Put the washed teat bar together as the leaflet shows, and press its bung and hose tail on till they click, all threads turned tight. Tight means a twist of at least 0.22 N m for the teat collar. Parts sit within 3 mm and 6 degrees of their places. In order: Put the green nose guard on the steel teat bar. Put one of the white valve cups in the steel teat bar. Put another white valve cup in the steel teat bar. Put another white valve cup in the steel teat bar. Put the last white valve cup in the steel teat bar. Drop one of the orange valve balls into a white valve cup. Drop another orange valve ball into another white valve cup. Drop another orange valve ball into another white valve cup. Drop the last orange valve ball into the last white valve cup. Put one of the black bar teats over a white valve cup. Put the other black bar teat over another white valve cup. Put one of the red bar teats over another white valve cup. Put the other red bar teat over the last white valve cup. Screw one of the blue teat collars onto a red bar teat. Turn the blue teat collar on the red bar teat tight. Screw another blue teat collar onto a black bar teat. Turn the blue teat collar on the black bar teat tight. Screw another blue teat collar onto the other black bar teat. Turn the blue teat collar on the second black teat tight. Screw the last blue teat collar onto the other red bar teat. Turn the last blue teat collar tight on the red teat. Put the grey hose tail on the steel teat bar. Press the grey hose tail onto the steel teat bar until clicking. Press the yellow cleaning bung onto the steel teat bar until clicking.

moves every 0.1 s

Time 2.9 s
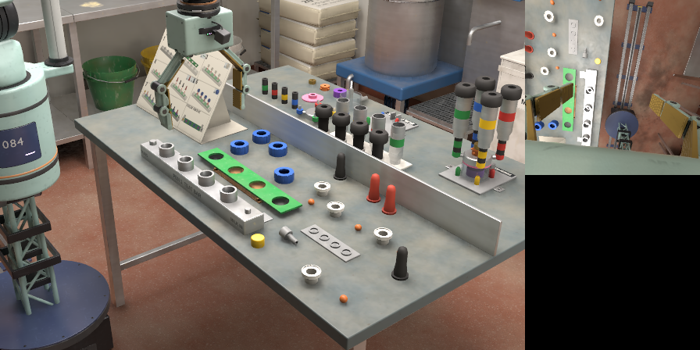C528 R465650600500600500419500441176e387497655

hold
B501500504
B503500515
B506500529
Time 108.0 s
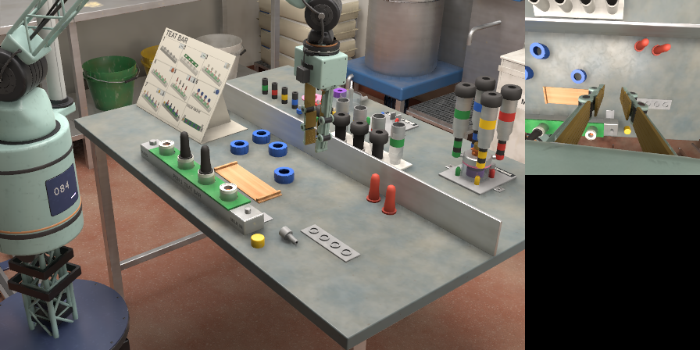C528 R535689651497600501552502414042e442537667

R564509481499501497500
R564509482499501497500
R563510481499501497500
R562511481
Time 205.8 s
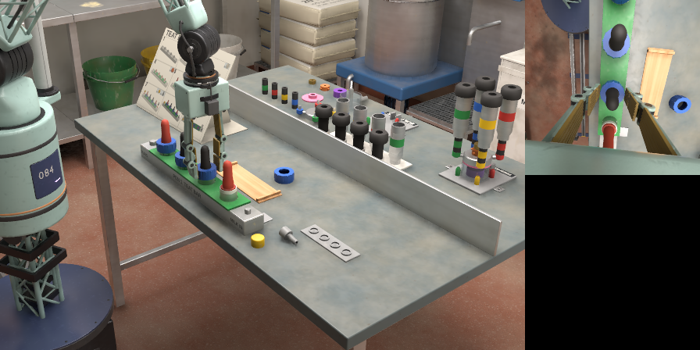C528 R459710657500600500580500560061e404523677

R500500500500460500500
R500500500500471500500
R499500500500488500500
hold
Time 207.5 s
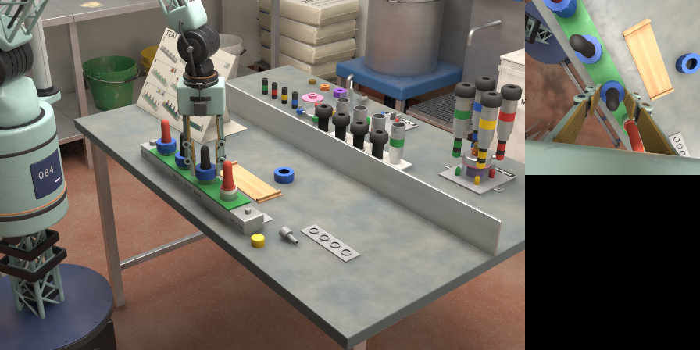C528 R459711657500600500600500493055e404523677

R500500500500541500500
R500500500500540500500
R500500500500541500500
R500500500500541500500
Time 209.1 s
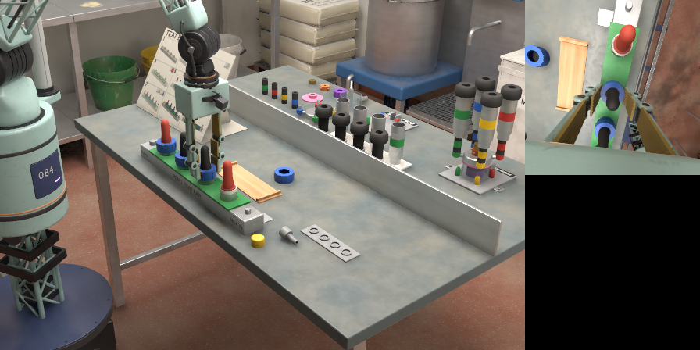C528 R459711657500600499418499443055e404523677

R500500500501541500500
R500500500500541500500
R500500500499541499500
R500500500500540499500
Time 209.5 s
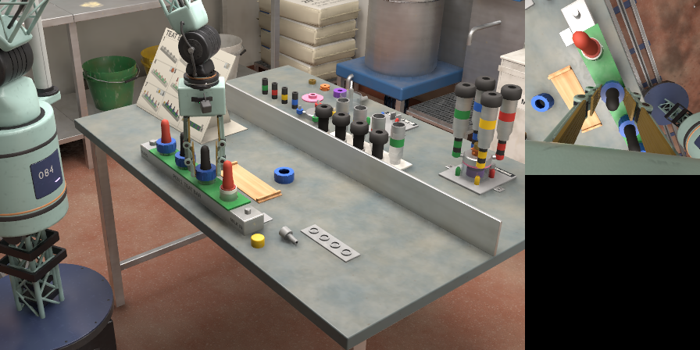C528 R459711657500600499400500501055e405523677

R500500500501540500500
R500500500501541499500
R500500500500541500500
R500500500500541500500
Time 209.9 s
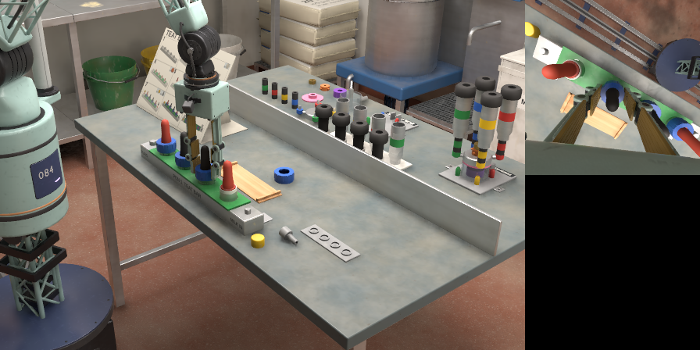C528 R459711657500600500419500558055e405524677

R500500500500541500500
R500500500500541500500
R500500500500540500500
R500500500500541500500
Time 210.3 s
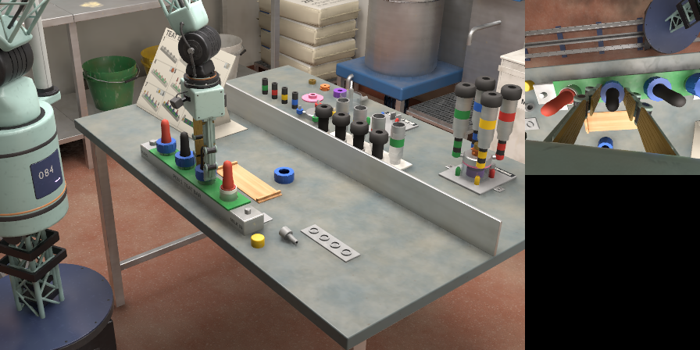C528 R459711657500600500468500595055e405524677

R500500500500541500500
R500500500500534500500
R500500500500518500500
R500500500500505500500
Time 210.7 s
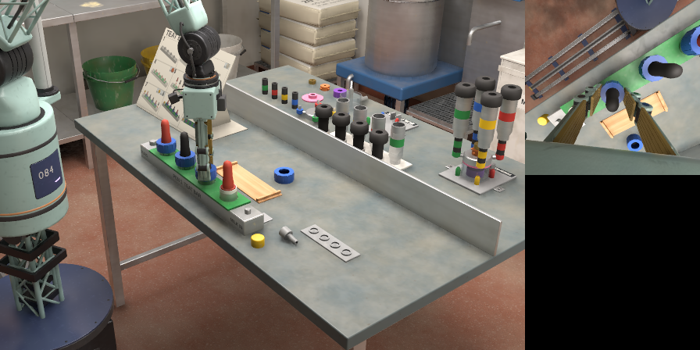C528 R459711657500600500507500600055e405524677

hold
hold
R500500500500500500510
R500500500500500500508
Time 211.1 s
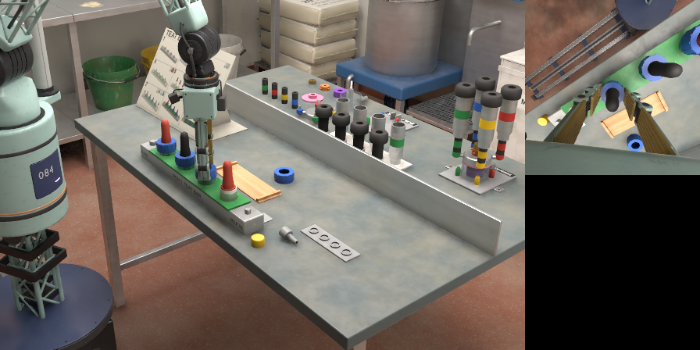C528 R459711657500600500507500600058e405524677

hold
hold
R500500500500494500500
R500500500500478500500
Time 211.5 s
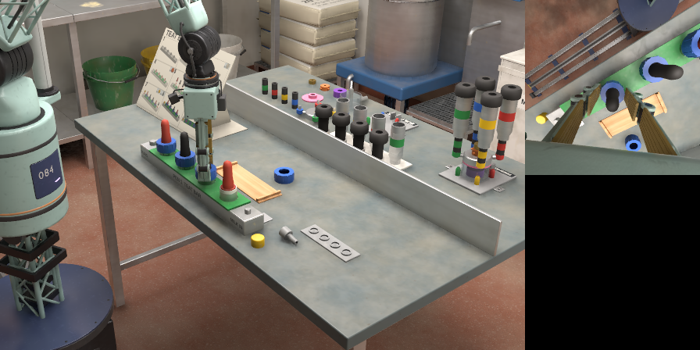C528 R459711657500600500499500600063e405524677

R500500500500465500500
R500500500500460500500
R500500500500460500500
R500500500500460500500
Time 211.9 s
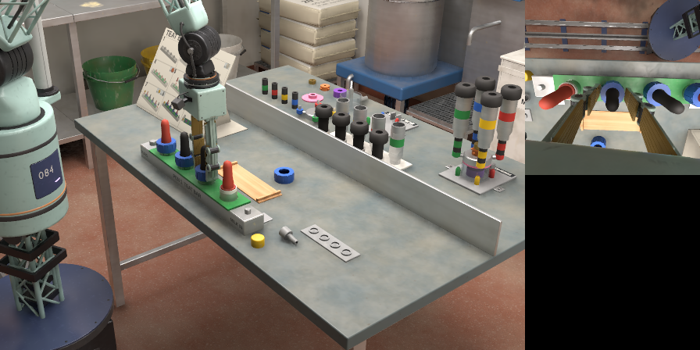C528 R459711657500600500443500582063e405524677

R500500500500460500500
R500500500500460500500
R500500500500460500500
R500500500500460500500
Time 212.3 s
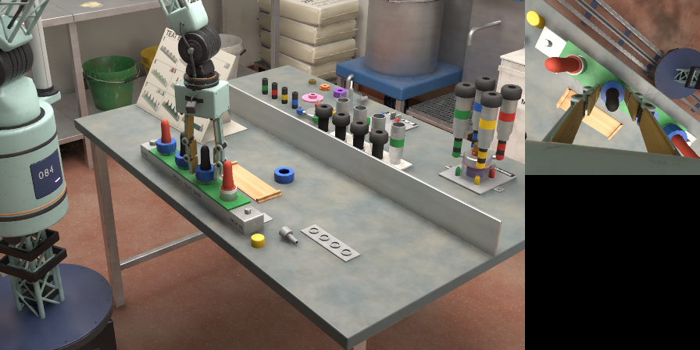C528 R459711657500600500406500535063e405524677

R500500500500460500500
R500500500500460500500
R500500500500460500500
R500500500500459500500
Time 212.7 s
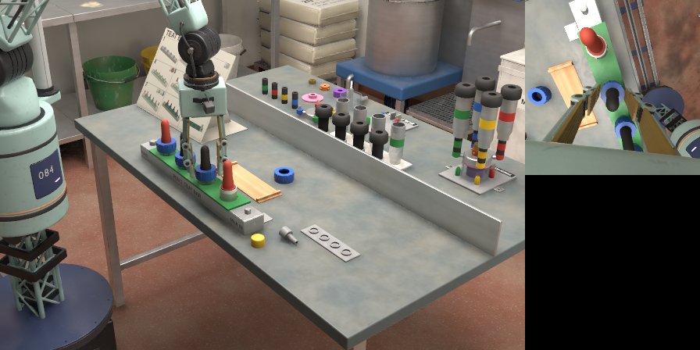C528 R459711657500600500403500475063e405524677

R500500500500460500500
R500500500500460500500
R500500500500460500500
R500500500500460500500
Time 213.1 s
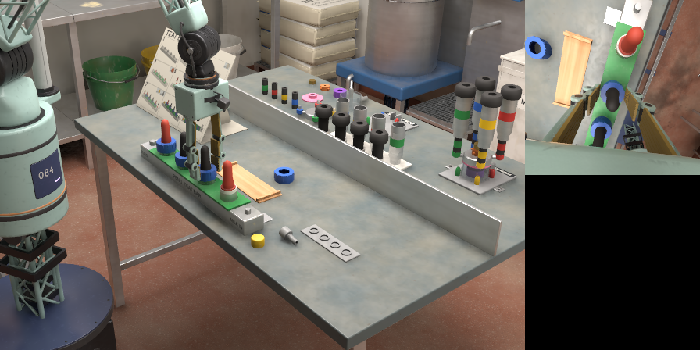C528 R459711657500600500434500425063e405524677

R500500500500460500500
R500500500500460500500
R500500500500460500500
R500500500500460500500
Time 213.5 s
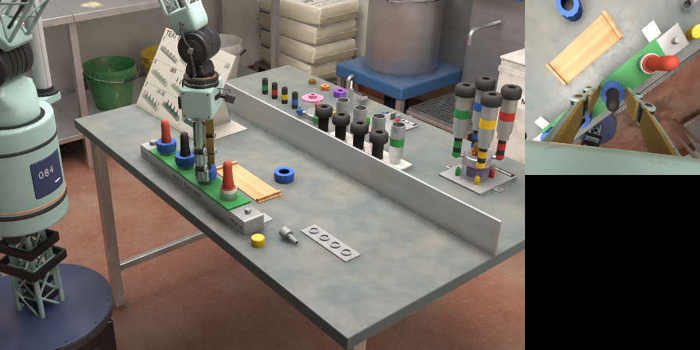C528 R459711657500600500489500401063e405524677

R500500500500460500500
R500500500500460500500
R500500500500460500500
R500500500500460500500
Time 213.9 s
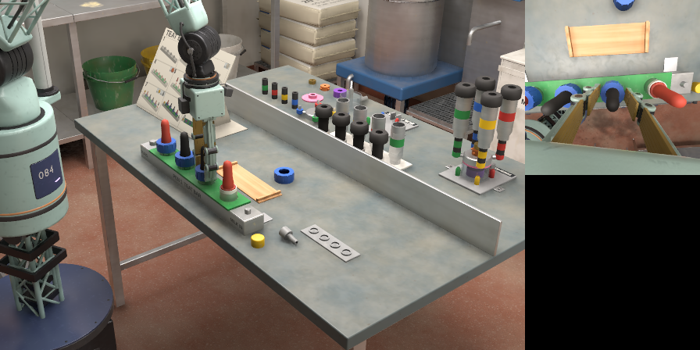C528 R459711657500600500548500412063e405524677

R500500500500460500500
R500500500499460500500
R500500500499460500500
R500500500500460500500
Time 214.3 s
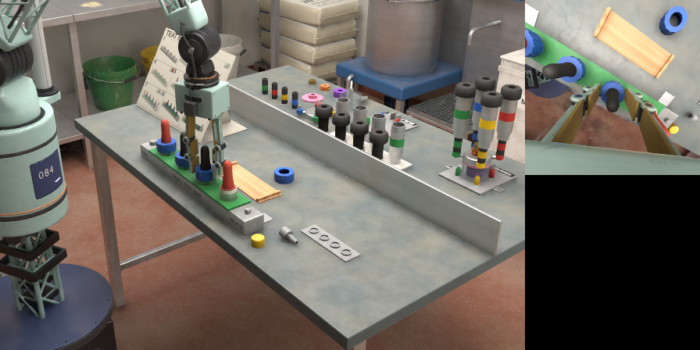C528 R459711658500600500589500455063e405524677

R500500499500460500500
R500500500500460500500
R500500500500460500497
R500500500500460500500
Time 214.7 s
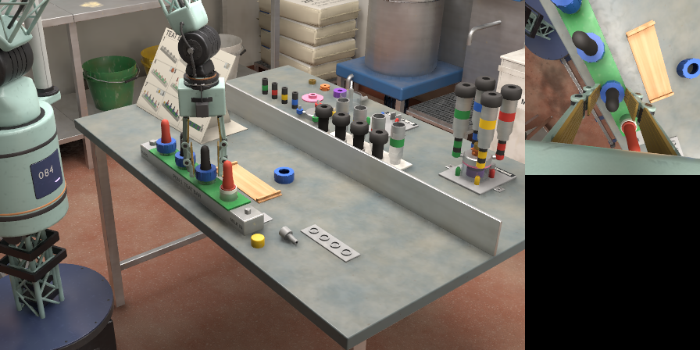C528 R459711657500600500599500514062e405524677

R500500500500461500500
R500500500500474500500
R500500500500490500500
hold
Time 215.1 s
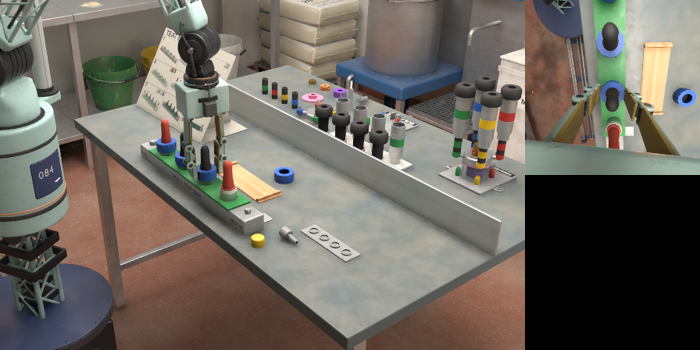C528 R459711657500600500590500544060e405524677

R500500500500500500489
hold
R500500500
hold
R500500500500501500500
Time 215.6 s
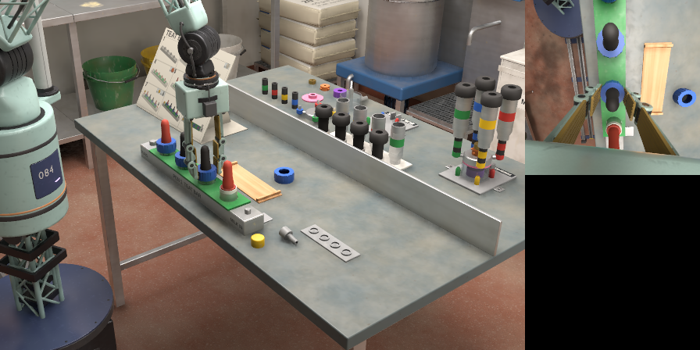C528 R459711657500600500590500544055e405524677

R500500500500514500500
R500500500500531500500
R500500500500539500500
R500500500500540500500
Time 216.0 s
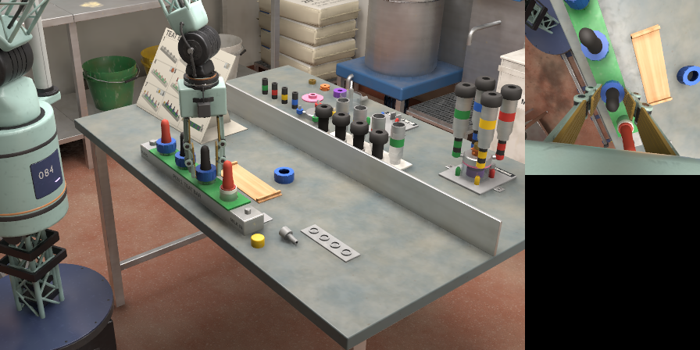C528 R459711657500600500600500508054e405524677

R500500500500541500500
R500500500500541500500
R500500500500540500500
R500500500500541500500
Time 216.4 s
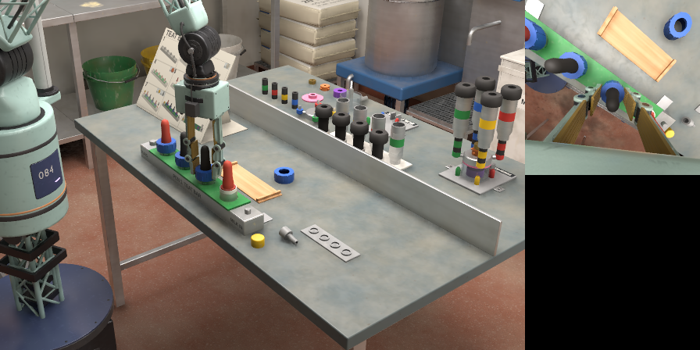C528 R459711657500600500586500449054e405524677

R500500500500541500500
R500500500500541500500
R500500500500540500500
R500500500500540500500
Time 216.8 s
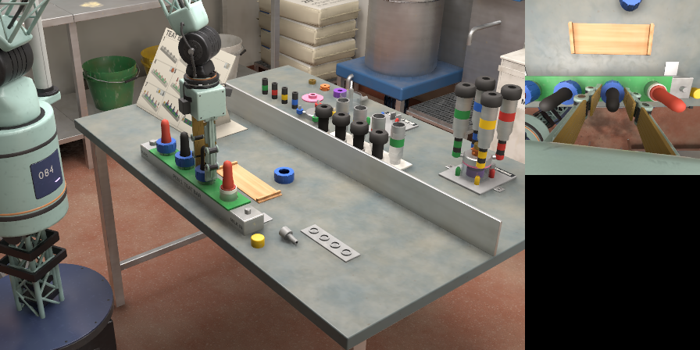C528 R459712657500600500541500409054e405524677

R500500500500541500500
R500500500500541499500
R500500500500541500500
R500500500500541500500
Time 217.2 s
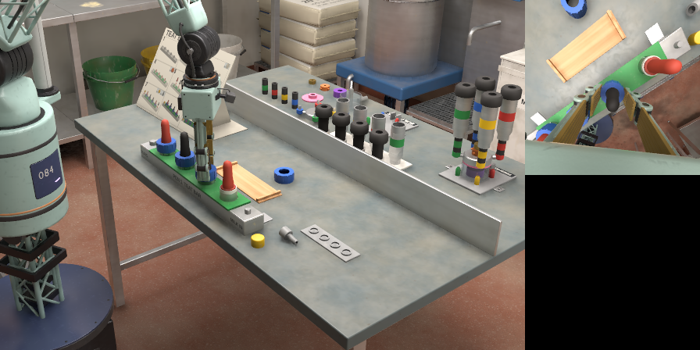C528 R459712657500600500480500402054e405524677

R500500500500540500500
R500500500500541500500
R500500500500541500500
R500500500500541500500
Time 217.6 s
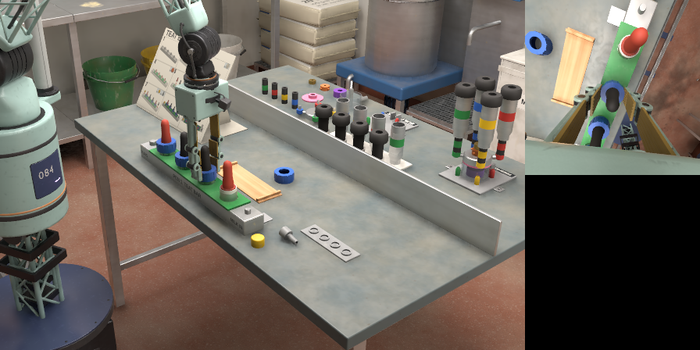C528 R459712657500600500427500431054e405524677

R500500500500541500500
R500500500500541500500
R500500500500540500500
R500500500500540500500
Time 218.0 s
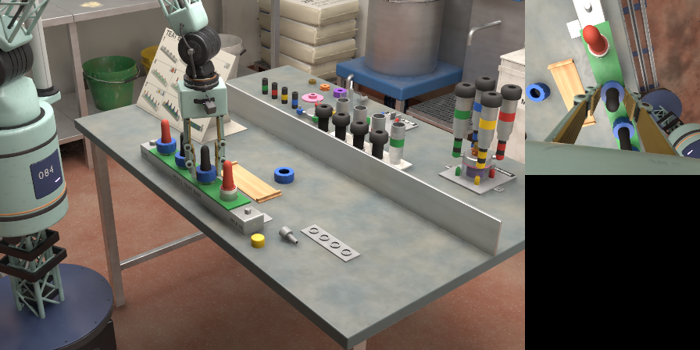C528 R459712657500600500401500486054e405524677

R500500500500541500500
R500500500500541500500
R500500500500537500500
R500500500500529500500
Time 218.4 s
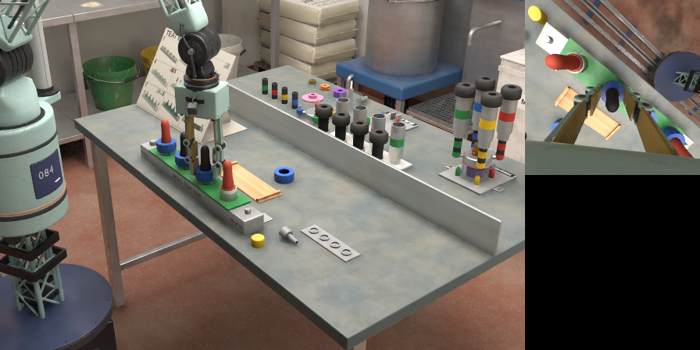C528 R459712657500600500410500544054e405524677

R500500500500521500500
R500500500500514500500
R500500500500509500500
R500500500500506500500
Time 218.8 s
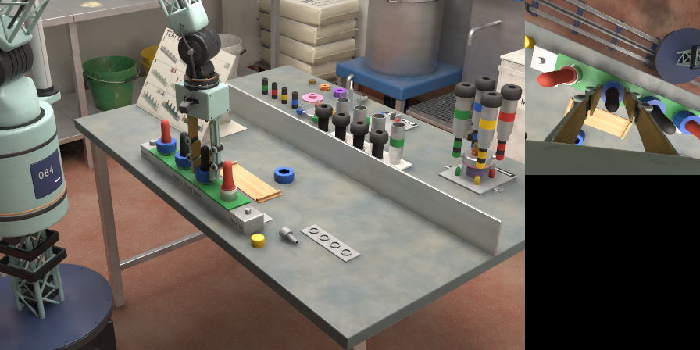C528 R459712657500600500423500563054e405524677

R500500500500504500500
hold
hold
R500500500500501500513
hold
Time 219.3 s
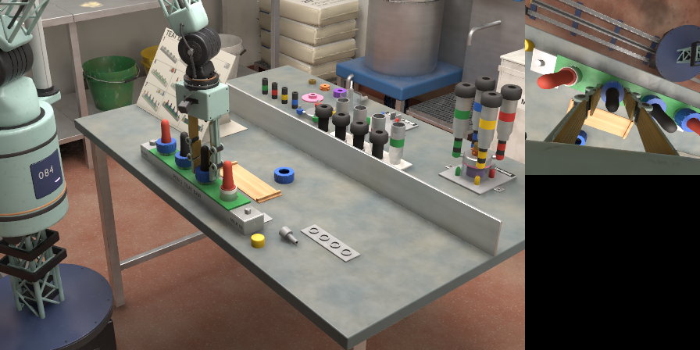C528 R459712657500600500424500565054e405524677

hold
hold
hold
hold
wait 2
